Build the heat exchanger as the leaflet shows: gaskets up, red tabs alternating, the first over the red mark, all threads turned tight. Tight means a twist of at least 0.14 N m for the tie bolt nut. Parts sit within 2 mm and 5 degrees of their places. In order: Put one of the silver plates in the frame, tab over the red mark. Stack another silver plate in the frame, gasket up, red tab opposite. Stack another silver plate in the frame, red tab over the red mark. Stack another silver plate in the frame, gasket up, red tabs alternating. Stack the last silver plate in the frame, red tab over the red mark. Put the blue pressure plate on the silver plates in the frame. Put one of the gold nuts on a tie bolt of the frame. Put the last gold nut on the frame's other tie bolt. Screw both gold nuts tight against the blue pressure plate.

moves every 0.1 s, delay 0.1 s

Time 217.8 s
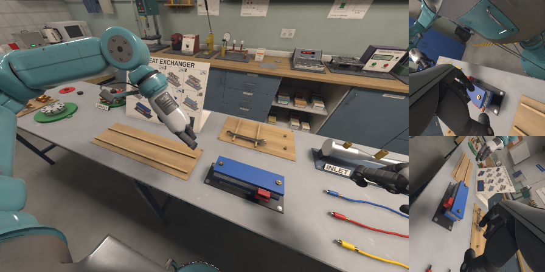C544 R579561276509596527426489566032t516515609i516580609m507544574e627532188 L485564315515596524432492573032t516486608i516421609m506457574e396526309 E522544

hold
hold
hold
hold
hold
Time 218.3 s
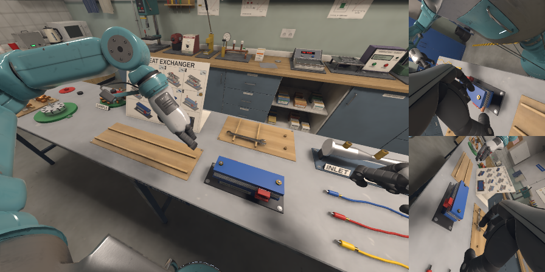C544 R579561276509596527426489566032t516515609i516580609m507544574e627532188 L485564315515596524432492573032t516486608i516421609m506457574e396526309 E522544

done
